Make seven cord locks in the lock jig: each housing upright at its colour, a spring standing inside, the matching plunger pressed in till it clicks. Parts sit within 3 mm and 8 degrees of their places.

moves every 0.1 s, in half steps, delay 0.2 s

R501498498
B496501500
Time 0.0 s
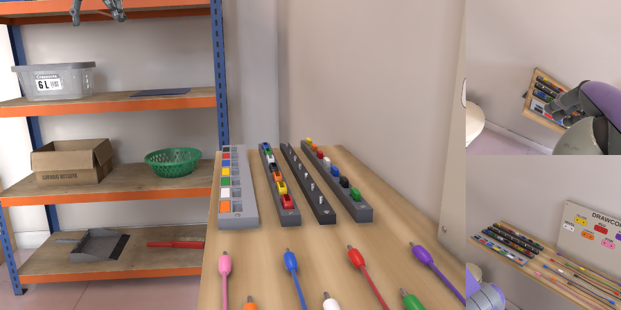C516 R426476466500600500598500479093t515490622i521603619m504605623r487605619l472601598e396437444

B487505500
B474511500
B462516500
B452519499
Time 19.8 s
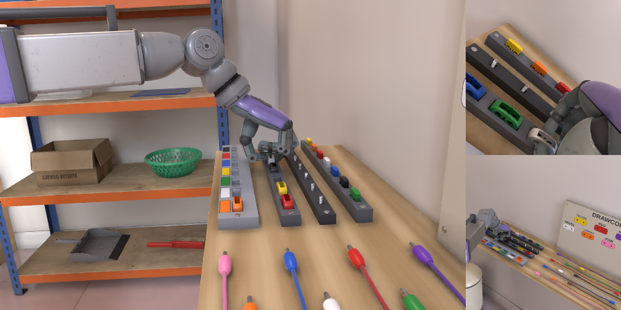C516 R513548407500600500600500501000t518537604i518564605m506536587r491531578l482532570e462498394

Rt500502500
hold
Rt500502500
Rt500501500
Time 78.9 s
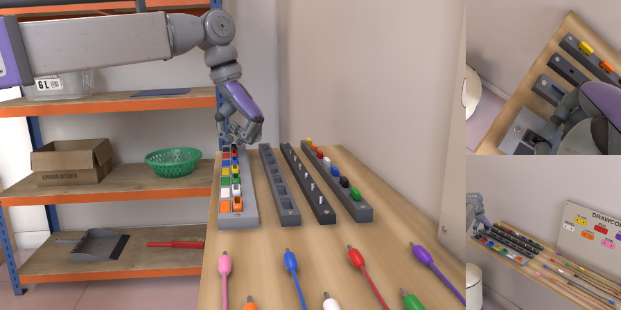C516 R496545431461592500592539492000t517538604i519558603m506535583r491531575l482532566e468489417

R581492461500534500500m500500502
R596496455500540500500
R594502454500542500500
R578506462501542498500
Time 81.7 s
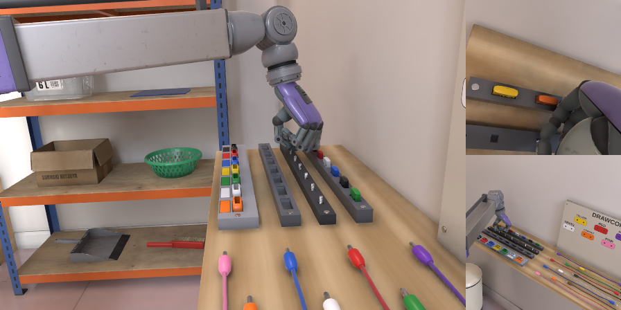C516 R524547420464592515581539456000t517540604i520554603m507536586r492531578l482532570e494491411

Rr500499497
Ri500499500m500499498r500500497
Rl501500499
Rr500500498
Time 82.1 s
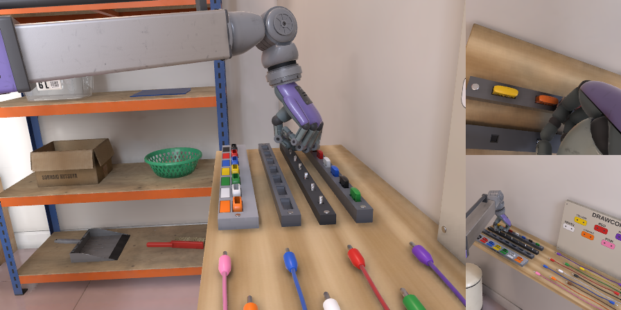C516 R524547420464592515581539456000t517540603i520554602m507535583r492530575l482531567e494491411

Rt500501500m500500499
Rt500503499i500498499m500500498r500500498l501500499
Rt501503499m500499497r500500497l501500498
Rm500499497r500499496l501500498
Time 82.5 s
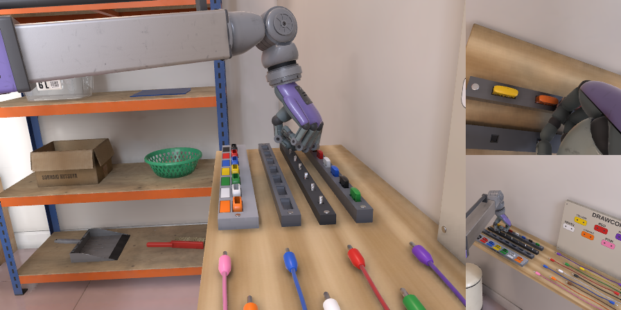C516 R524547420464592515581539456000t517540603i520553602m507534581r492530574l483531566e494491411

Rm500499497r500499496l501500498
Rr500500496
Rm500500498
R498496499l501500500
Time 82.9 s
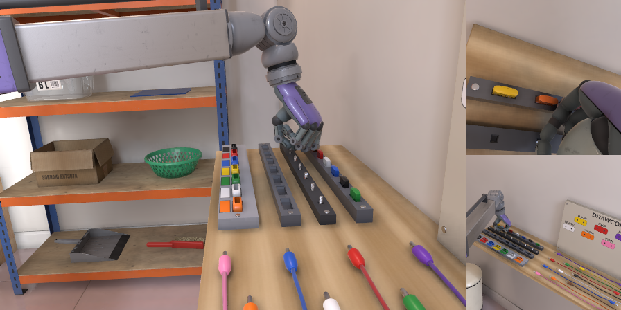C516 R524547420464592515581539456000t518540604i520553602m507533578r492529570l483531563e494491411

R498492499
R498490499
hold
hold
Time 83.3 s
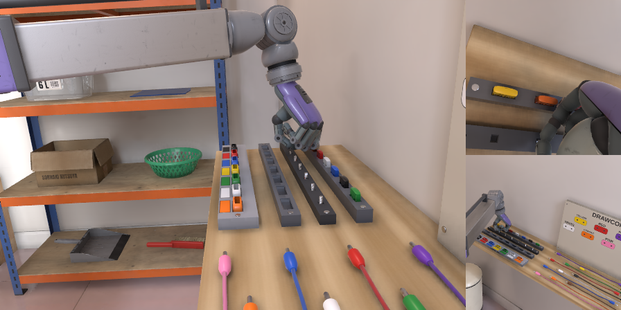C516 R524546420464592515581539456000t518540604i520553602m507534577r492530569l483531562e494490411

hold
R498494499
R498488499
R494482499
R483480498500498500500
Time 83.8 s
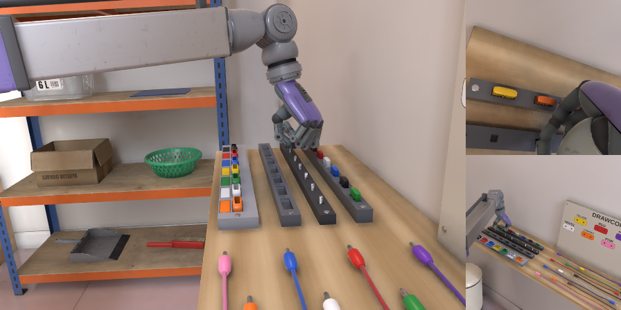C516 R524545420464592515581539456000t518540604i520553602m507534577r492530569l483531562e494490411

R454478497500486500500
R426478495500470500500
R404484493502460501500
R400492493502458501500
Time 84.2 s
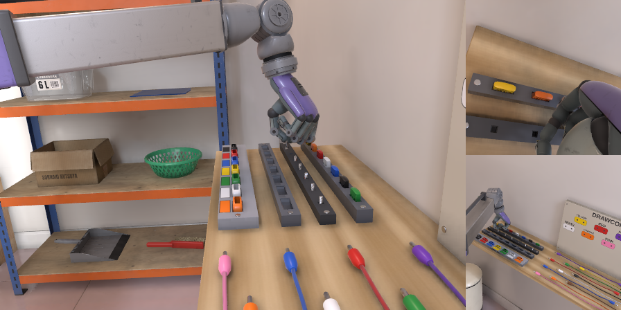C516 R520542420464592514582539459000t518540604i520553602m507534577r492530569l483531562e491487410

R408500495500460500500
R427502498500462500500
R458502498500476500500
hold
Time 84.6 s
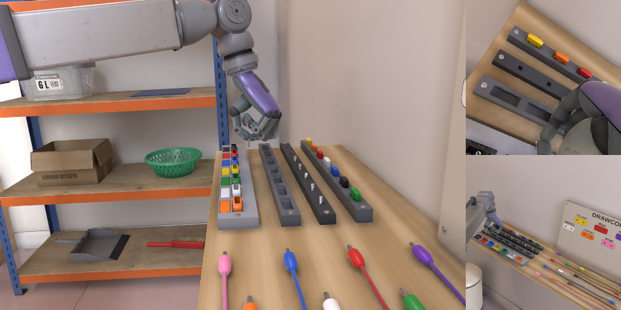C516 R502541418461592504591539483000t518540604i520553602m507534577r492530569l483531562e472486406

hold
hold
R498502499
R498506499
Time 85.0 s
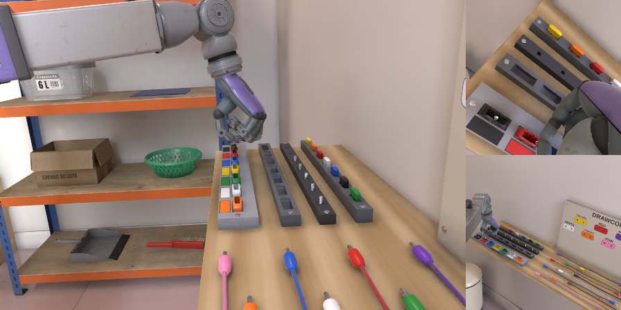C516 R496541418461592500592538492000t518540604i520553602m507534577r492530569l483531562e467486405

R498508499
R499506497
R499502493
R498500490
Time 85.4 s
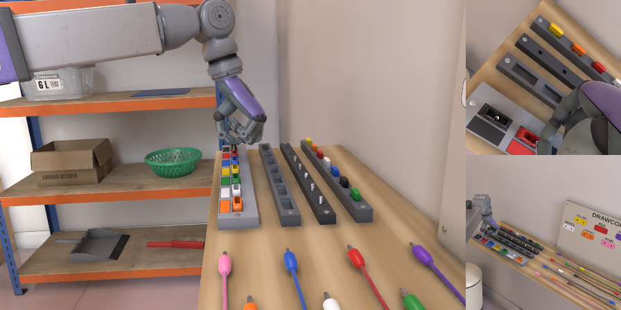C516 R496542418461592500592539492000t518540604i520553602m507534577r492530569l483531562e467487405

R499498493
hold
R498498499500498500500
R498498499
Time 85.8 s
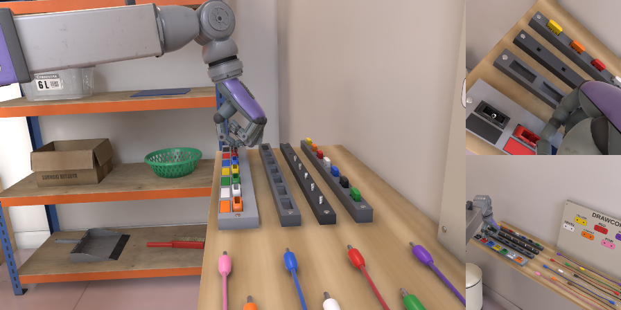C516 R496543417461592500592539492000t518540604i520553602m507534577r492530569l483531562e467488404

hold
hold
R499498506
R498500512
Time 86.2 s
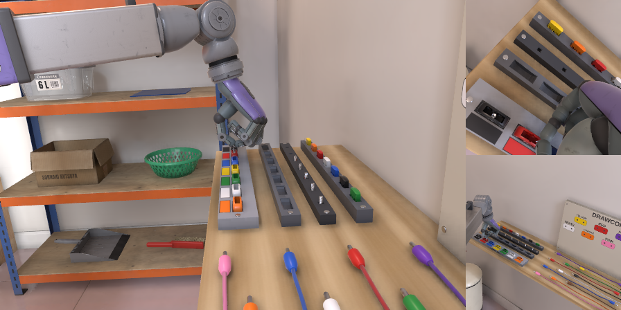C516 R497543417461592500592539493000t518540604i520553602m507534577r492530569l483531562e467488404

R498504512
R499506506
R499506502
R500506500
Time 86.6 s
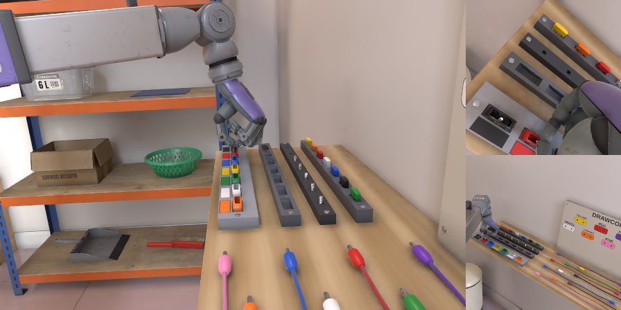C516 R496544419461592500592539493000t518540604i520553602m507534577r492530569l483531562e467488406

hold
hold
hold
Rt500502499
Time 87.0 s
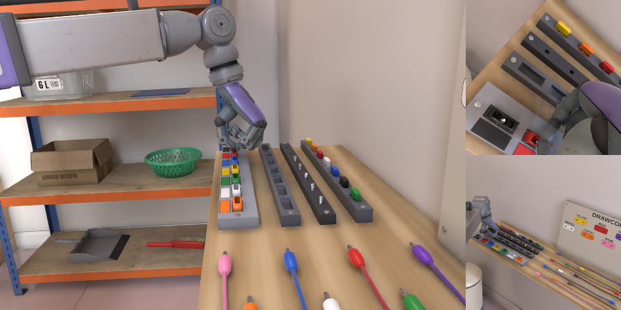C516 R497545419461592500592539493000t518540604i520553602m507534577r492530569l483531562e468490407

Rt500501500i500499500r500500499l501500500
Rt500499500i500501500r500501500l501500500
Rt500497501i499504501m500501503r500500502l500500502
Rt500496500i499505501m500501505r499500505l499501506
Rt500498500m500501506r499500505
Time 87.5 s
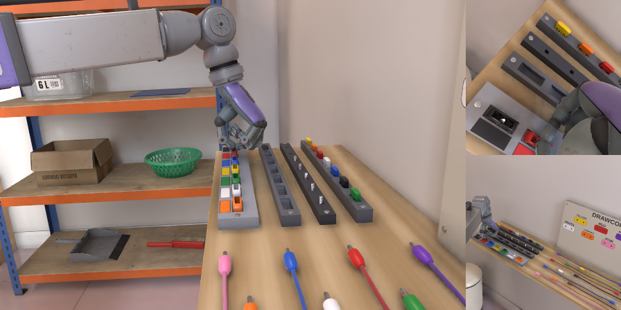C516 R497545419461592500592539493000t518540604i520553602m507534577r493530569l483531562e468490407

Rm499501506r499500504l500501506
Rr500501503
Rm500501503r500501503
R502490496m500501502l500501502
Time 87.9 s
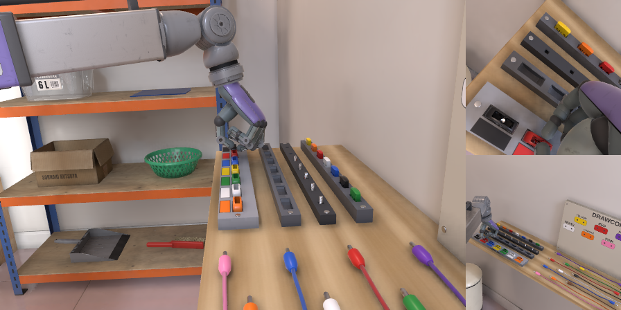C516 R497545419461592500592539493000t518537604i519558603m506535584r492530575l482531568e468490407

R511484492500504500500m500501502
R540484480500516500500
R569490468500530500500
R592496458500538500500
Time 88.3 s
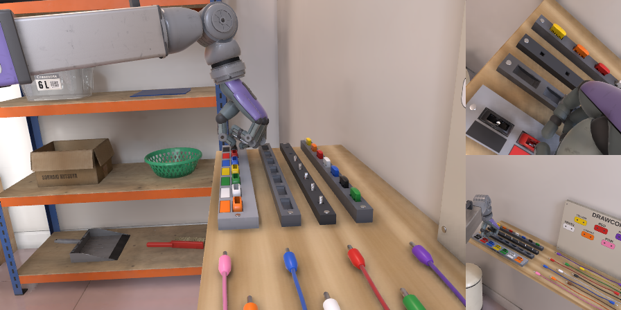C516 R498543418461592500592539491000t518537604i519558603m506536586r492531578l482532570e468488406

R596498455500540500500
R585502458501540498500
R567506467501538498500
R541512478500526500500
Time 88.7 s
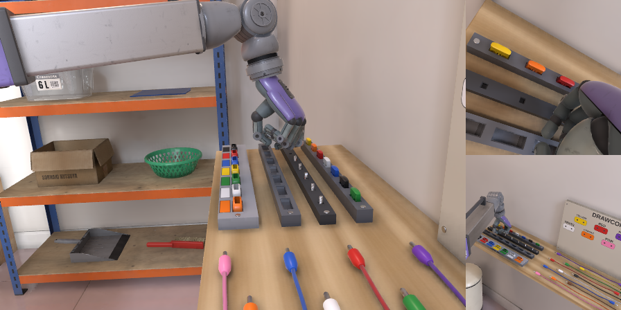C516 R516543411462592510586539468000t518537604i519558603m506536587r492531578l482532570e484487403

R517514489
R502512496
R498508499
hold
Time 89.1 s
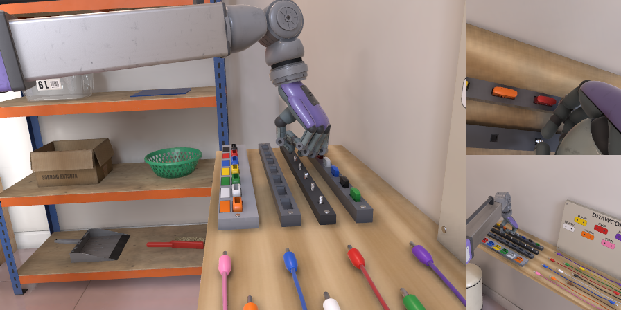C516 R524546408464592516581540456000t518537604i519558603m506536587r492531578l482532570e494489400

R498500499
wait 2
Rt500503500i501497500
Rt500505500i501496499
Ri501496499
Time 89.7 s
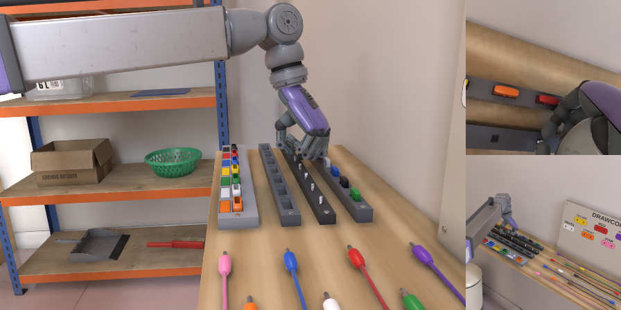C516 R524547408464592516581539456000t518537604i519558603m506536587r492531578l482532570e494491400

Ri500497499
Rt500498499i500499499
Rt500498499m500499498r500499497l501500499
Rt500499499i500499499m500499496r500499496l501500498
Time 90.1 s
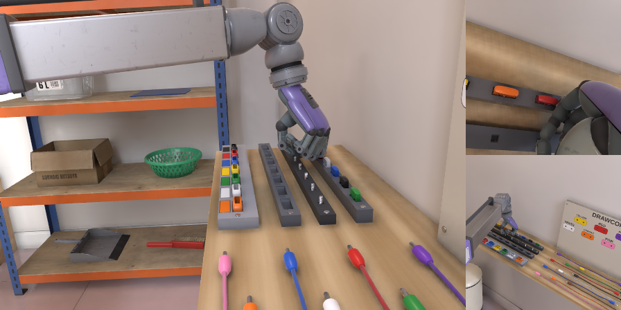C516 R524546408464592516581539456000t518541604i520554603m506536587r492531578l482532570e494491400

Rl501499497
Ri500499500m500499497r500499497
Rt500501500m500499498r500500497
Ri500499500r500500498l501500499
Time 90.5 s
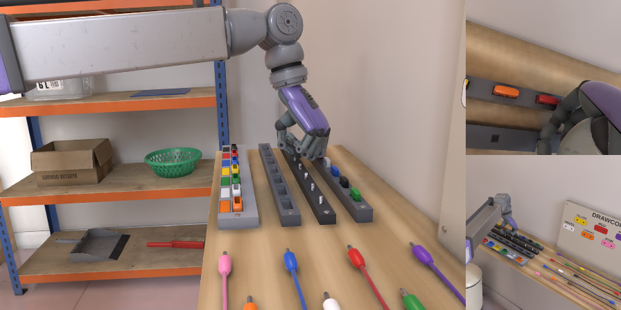C516 R524547408464592516581539456000t518540603i520554602m506535584r492531576l482532568e494491400

hold
Rt500502499i500498499m500500499r500500498
Rm500499498r500499497l501500499
Rt500503499m500499496r500499496l501500498
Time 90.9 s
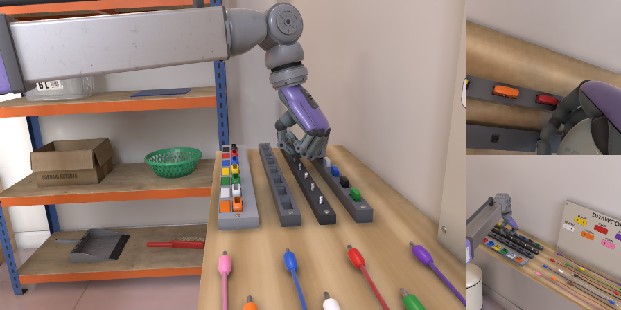C516 R524547408464592516581539456000t518540603i520553602m506534582r492530574l483531566e494491400

Rl501500497
Rm500499497r500500497
Rm500500498r499500497
hold
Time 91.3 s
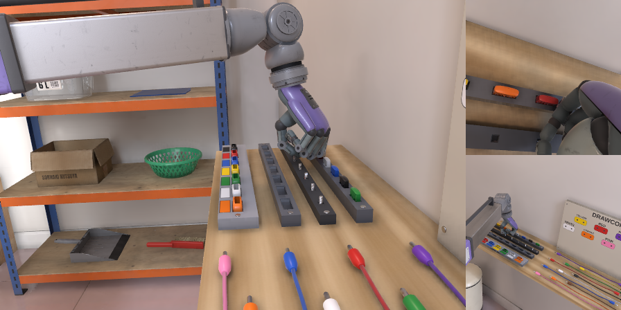C516 R524547408464592516581539456000t517540604i520553602m507534578r492529571l483531563e494491400

R498494499
R498490499
hold
Rm500500499r500500498l501500500
hold
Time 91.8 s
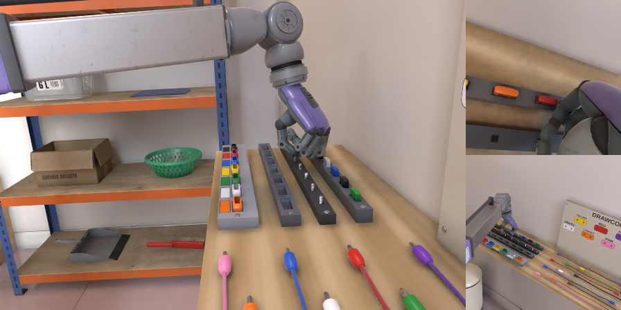C516 R524546408464592516581539456000t517540604i520553602m507534577r492529569l483531562e494490400

hold
R498492499
R496488498
R492484498
R484480496501498498500
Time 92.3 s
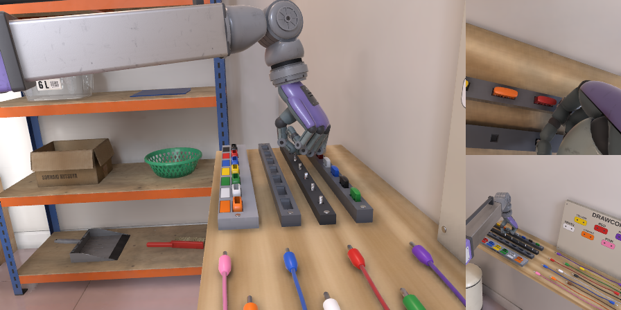C516 R524545408464592516581539456000t517540604i520553602m507534576r492529569l483531562e494490400

R457476496501484498500
R428478496500470500500
R403484495500462500500
R397492494500460500500
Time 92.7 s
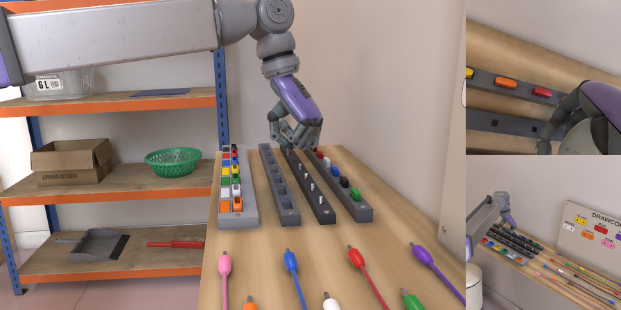C516 R519542407464592514584539462000t517540604i520553602m507534576r492529569l483531562e490487399

R408498495500458500500
R428502496500460500500
R458502498499474502500
hold
